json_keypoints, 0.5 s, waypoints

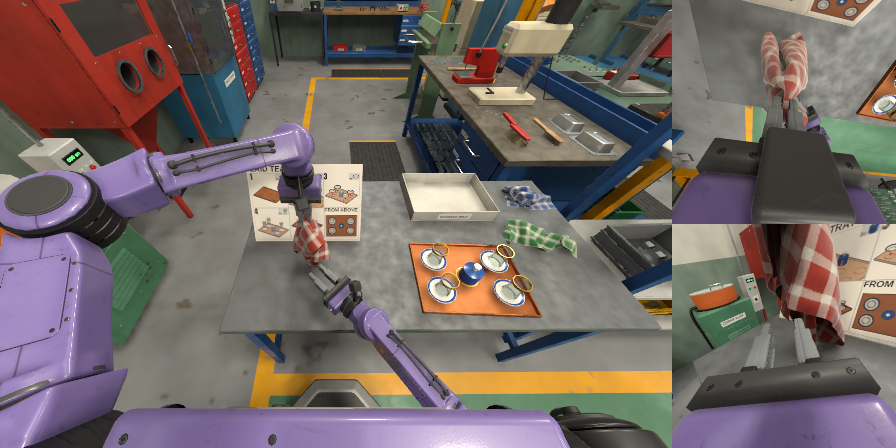R 450 57 924, 70 71 0, 71 -70 0, 30. L 527 84 1096, 1 0 -100, 0 -100 0, 10. Base. Head 0 50. Camera 126 1 1542, 64 0 -77, 0 -100 0
{"right": {"points": [365.3, -28.0, 924.0, 431.9, 74.8, 923.5, 467.2, 40.0, 923.6]}, "left": {"points": [526.5, 84.7, 1215.6, 527.2, 69.6, 1095.7, 527.2, 99.3, 1095.6]}, "base": [0.0, 0.0, 0.000], "head": [0.002, 0.872]}

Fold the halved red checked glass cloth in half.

{"right": {"points": [404.5, 10.6, 922.2, 471.5, 113.2, 922.2, 506.6, 78.3, 922.2]}, "left": {"points": [527.4, 83.9, 1215.3, 528.0, 71.2, 1095.3, 528.0, 96.2, 1095.3]}}
